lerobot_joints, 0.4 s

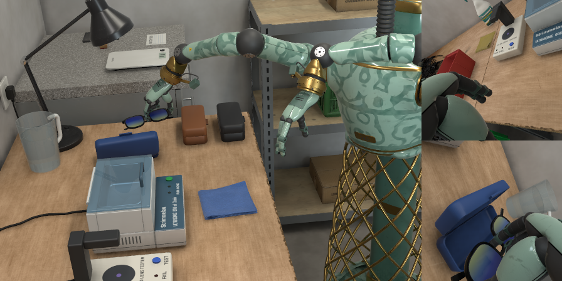R joints 120 14 -71 81 -96 46 103, 364 -533 121, -18 -17 -97, 88 -47 -8, 34, tips 13 7 105, 13 70 106, 6 37 55. L joints 136 5 68 87 100 69 -101, 430 -22 218, 0 0 -100, -100 0 0, 81, tips 13 10 103, 18 -89 104, 3 -89 105. Torso joints 570. Camera 1432 664 867, -65 -60 -47, -66 75 -6
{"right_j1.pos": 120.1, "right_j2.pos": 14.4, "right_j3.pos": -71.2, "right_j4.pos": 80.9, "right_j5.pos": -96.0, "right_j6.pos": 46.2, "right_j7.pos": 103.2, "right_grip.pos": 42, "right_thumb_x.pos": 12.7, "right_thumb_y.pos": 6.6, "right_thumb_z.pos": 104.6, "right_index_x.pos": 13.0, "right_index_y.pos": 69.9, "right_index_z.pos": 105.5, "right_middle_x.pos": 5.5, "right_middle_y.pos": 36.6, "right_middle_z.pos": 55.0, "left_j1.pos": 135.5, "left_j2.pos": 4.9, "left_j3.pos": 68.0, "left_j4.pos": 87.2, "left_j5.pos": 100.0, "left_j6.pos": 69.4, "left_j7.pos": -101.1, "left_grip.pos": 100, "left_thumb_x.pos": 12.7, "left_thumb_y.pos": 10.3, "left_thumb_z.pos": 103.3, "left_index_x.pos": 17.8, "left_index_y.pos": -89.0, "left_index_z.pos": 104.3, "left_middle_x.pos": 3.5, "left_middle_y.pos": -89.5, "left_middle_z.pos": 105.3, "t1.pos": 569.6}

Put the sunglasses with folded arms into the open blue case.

{"right_j1.pos": 107.7, "right_j2.pos": 22.1, "right_j3.pos": -68.6, "right_j4.pos": 61.7, "right_j5.pos": -96.9, "right_j6.pos": 44.3, "right_j7.pos": 118.2, "right_grip.pos": 24, "right_thumb_x.pos": 12.9, "right_thumb_y.pos": 14.4, "right_thumb_z.pos": 104.5, "right_index_x.pos": 13.5, "right_index_y.pos": 62.4, "right_index_z.pos": 105.3, "right_middle_x.pos": 5.5, "right_middle_y.pos": 36.6, "right_middle_z.pos": 55.3, "left_j1.pos": 135.6, "left_j2.pos": 5.0, "left_j3.pos": 68.1, "left_j4.pos": 87.3, "left_j5.pos": 100.0, "left_j6.pos": 69.4, "left_j7.pos": -101.1, "left_grip.pos": 100, "left_thumb_x.pos": 12.7, "left_thumb_y.pos": 10.3, "left_thumb_z.pos": 103.3, "left_index_x.pos": 17.8, "left_index_y.pos": -89.0, "left_index_z.pos": 104.3, "left_middle_x.pos": 3.5, "left_middle_y.pos": -89.5, "left_middle_z.pos": 105.3, "t1.pos": 569.6}
